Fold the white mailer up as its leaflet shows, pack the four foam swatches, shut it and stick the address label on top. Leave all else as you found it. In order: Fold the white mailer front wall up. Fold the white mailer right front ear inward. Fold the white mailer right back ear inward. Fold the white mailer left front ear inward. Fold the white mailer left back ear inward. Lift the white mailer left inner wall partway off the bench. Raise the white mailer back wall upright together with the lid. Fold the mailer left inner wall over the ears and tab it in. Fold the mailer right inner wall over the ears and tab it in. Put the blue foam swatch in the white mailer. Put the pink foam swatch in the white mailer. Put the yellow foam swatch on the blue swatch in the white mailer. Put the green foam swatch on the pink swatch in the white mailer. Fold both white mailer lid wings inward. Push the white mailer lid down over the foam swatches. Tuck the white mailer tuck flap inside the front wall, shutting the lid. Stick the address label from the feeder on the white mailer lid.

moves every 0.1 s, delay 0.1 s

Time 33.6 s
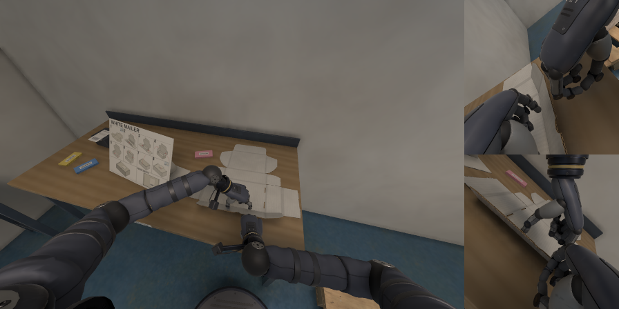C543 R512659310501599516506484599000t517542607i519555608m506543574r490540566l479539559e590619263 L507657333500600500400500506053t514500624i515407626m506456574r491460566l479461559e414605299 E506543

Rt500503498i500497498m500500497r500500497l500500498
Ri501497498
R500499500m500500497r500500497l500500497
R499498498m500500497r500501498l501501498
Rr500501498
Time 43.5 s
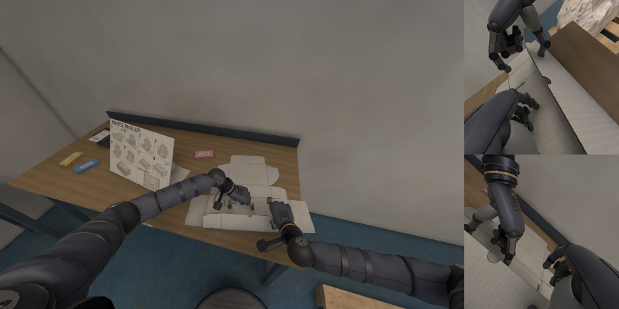C543 R539651321497590543492457590053t514502622i514596624m506544574r490540566l479539559e619599255 L510666338499600502400499509059t515503624i514400623m506456574r491460566l479461559e421607301 E506543

R530501467t502491500i501507499e525479467 Lt500494501i501512503
R546511484t502496500e527469468 Li501513503
R544517503i500501500e519473479 Lt501493501i502514503
R532518516e509485492 Li502515503
R517512516e503494499 Lt500492501i502516502
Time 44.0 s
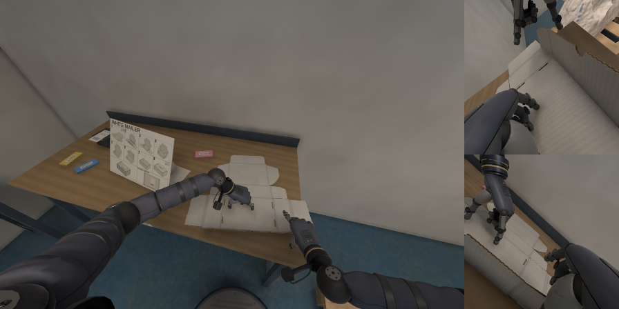C543 R556654310497590544492456590072t515488623i515606624m506544574r490540566l479539559e629588243 L509666338499600502400499509059t515503624i514400624m506456574r491460566l479461559e421608301 E506543

Lt500491501i502517502
Lt500490501i502519502
Lt500489501i502520502
Li502521502
R500502503 Lt500488501i502522502
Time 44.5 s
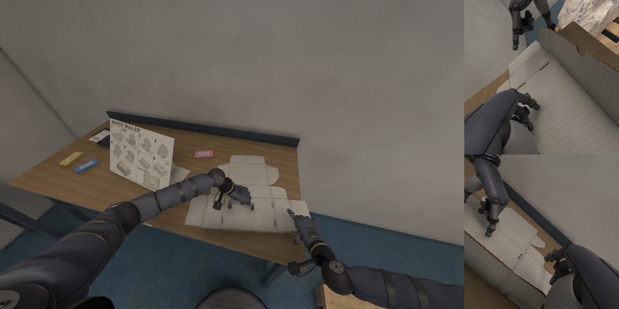C543 R559656313497590543492456590072t515487623i515606624m506544574r490540566l479539559e629587243 L510666338500600502400499509059t515503624i515401624m506456574r491460566l479461559e421608301 E506543

R500503504 Lt500488501i502522502
R500503505 Lt500488501i502523502
R499503505 Lt500488501i503524502
Lt500488501i503525502
hold
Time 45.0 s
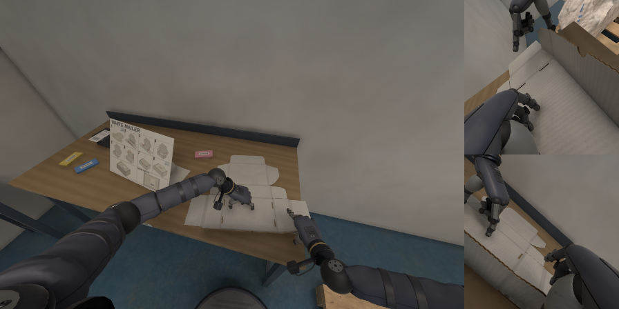C543 R558657313497590543492456590072t515487623i515606624m506544574r490540566l479539559e629588243 L510666338499600502400499509055t516500624i515403625m506456574r491460566l479461559e421608301 E506543

Lt499489501i502526501
Li502526501
R502503510500499501500
R505505521499498502500 Li503527501
R505503529497497504500
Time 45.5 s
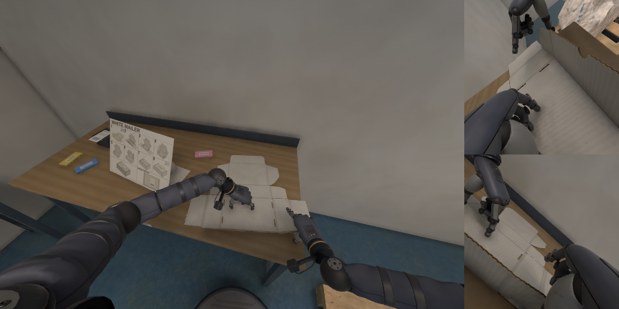C543 R559657316495590544492456590072t515487623i515606624m506544574r490540566l479539559e629588244 L510666338499600502400499509052t515498625i514404625m506456574r491460566l479461559e421608301 E506543

R503498531495496507500 Lt499492501i503527501
R499495531493496508500 Lt499493501
R494495530491496508500t500501500 Li503527500
R487496529490496508500e496492525 Lt499495500
R483497527489497508500 Li503527500
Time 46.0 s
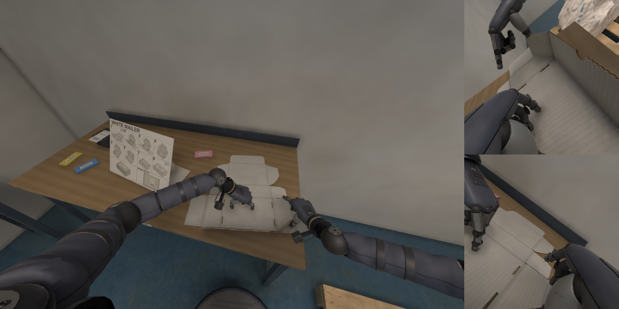C543 R557655331479593530490467594072t515487623i515606624m506544574r490540566l479539559e628584252 L510665338499600502400499509050t515497625i515406625m506456574r491460566l479461559e421608301 E506543

R479499523489499506500 Lt499496500
R476501518489500503500 Lt499496500
R473503513489502500500 Lt499497500
R471505508490504496500 Li503527500
R471508501491506493500 Lt498498500
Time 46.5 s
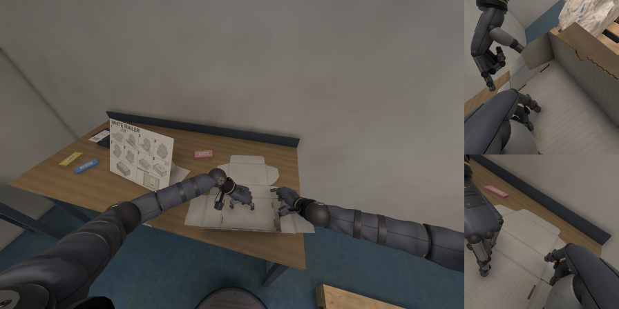C543 R544656338476596513493485599073t514487622i515606624m506544574r490540566l479539559e621583269 L511665338500600502400500509051t515497625i515406625m506456574r491460566l479461559e421608301 E506543

R472509495492507491500t502502500e476510528
R475510489494507490500e475512525 Lt498499500
R478511485496507490500e476515519
R485509488498505492500t502501500e482512512 Lt498499500
R494504496t502502501i500499500 Lt498500500
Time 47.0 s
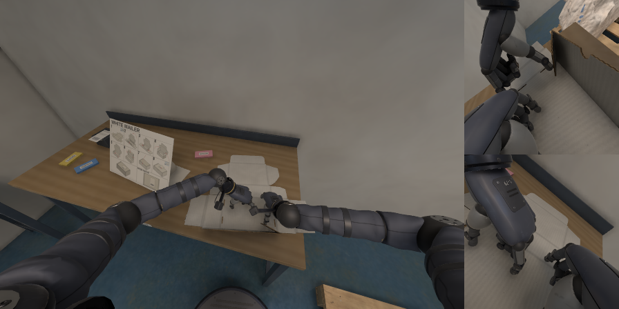C543 R533660331493600506503494600070t515490623i515606624m506544574r490540566l479539559e609590280 L511665338500600502400500509051t515497624i515406625m506456574r491460566l479461559e421608301 E506543

R506498509499499500500t500514502i500491502
R517492521499496503500t500517496i500488501 Lt498501500
R525489527498491503500t499515492i500484496
R529489526496486501500t500511486i500488492 Lt498501500
R528493525495481499500t500505490i501486483 Lt498502500
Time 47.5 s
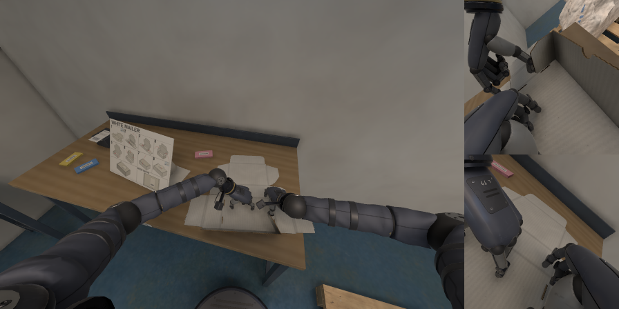C543 R542656339490600501491498600040t515510616i515586621m506544574r490540566l479539559e616581278 L511666338500600502400500509051t515498624i515407626m506456574r491460566l479461559e421608301 E506543

R525501524496477497500t500505491i500494490e507469506
R521508524497475496500t500503495i500497492
R519512524498475496500t500503499i500501501 Lt498502500
R516511521499477497500t500505499i500496500m500500498r500500498l500501499 Lt498503500
R512508517500481498500t500501500i500498499m500499500r499500500l500501500
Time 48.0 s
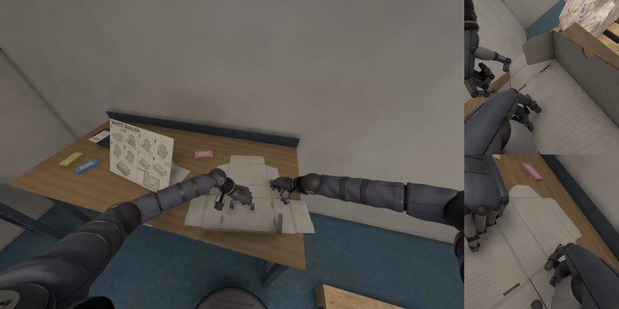C543 R554659350498600494450504586030t516517608i516579611m506544574r490540566l479539559e614567285 L511666338500600502400500509051t515498625i515407626m506456574r491460566l479461559e421608301 E506543

R509507514501484499500t500503499i500496498m500500499r500500499l500500499
R508507512502485499500t500498500i500501498 Li504525499
R508507512502484500500m500500501r500500501l501500501 Lt499504499
R508507512502482502500t500498500e503535487
R510508512503480502500e500539487 Lt498504499
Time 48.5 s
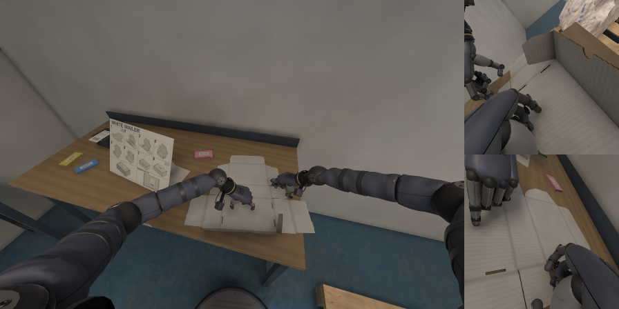C543 R559661355500600497429502570029t516517607i516578608m506543574r490540566l479539559e612568287 L511666338500600502400500509052t515499625i515408625m506456574r491460566l479461559e421608301 E506543

R512510513504477502500e492534494
R510513514504478502500 Li503524500
R506518511503484502500
R503518506502491501500
R501511504 Li502524500
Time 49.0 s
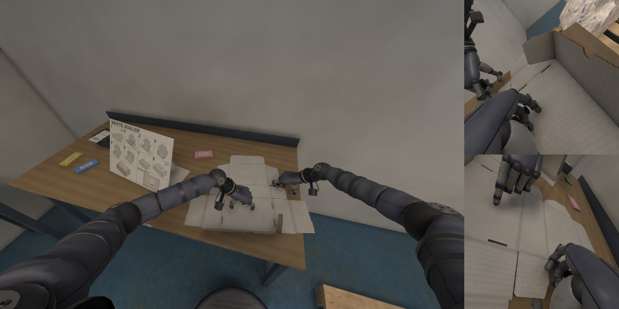C543 R564667360495600502410495543029t516516607i516578608m506543574r490540566l479539560e607585285 L511666338500600502400500508053t515500624i516408625m506456574r491460566l479461559e421608300 E506543

hold
Lt498502500
Lt499502500i503523501
R499502502
hold
R499502501 Lt499502499
hold
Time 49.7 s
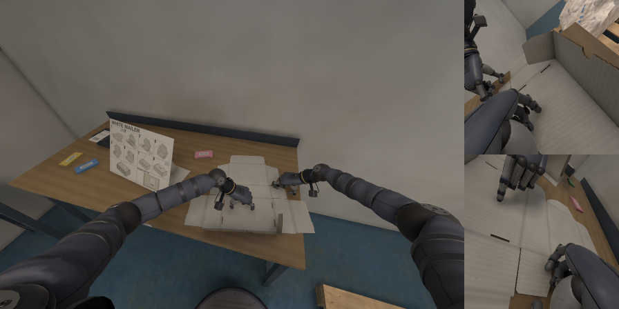C543 R564669361496600503409495541029t516516607i516578608m506543574r490540566l479539560e606587285 L511666338500600502400500509052t515499625i515407626m506456574r491460566l479461559e421608300 E506543

hold
hold
hold
R498505503499500500500 Lt499503500
R496509503499499500500
R494508503 Li502523500
